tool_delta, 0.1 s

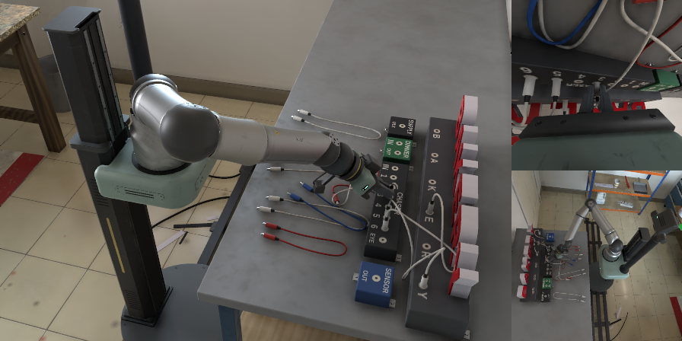R 276 881 948, 72 69 13, -18 0 98, 10. Base. Camera 1764, -2 65 76, 100 4 0

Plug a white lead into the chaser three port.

R499500498500500500514 B500500500
